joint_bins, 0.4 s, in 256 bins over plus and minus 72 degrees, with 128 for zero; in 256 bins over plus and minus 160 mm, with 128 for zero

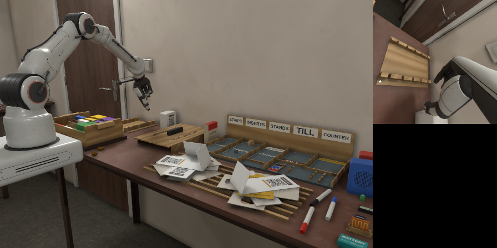R joints -17 45 74 24 27 -79, 819 266 149, 29 -18 -94, 53 85 0, 42, tips 21 23 177, 21 110 178, 9 62 105, -14 57 94, -30 56 84. Torso joints 580. Base. Camera -318 -1016 470, 74 63 -25, 64 -76 -2

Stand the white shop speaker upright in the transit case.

139 135 117 151 148 66 78 128 128 128 128 128 128 128 128 128 128 128 128 128 128 128 128 128 128 128
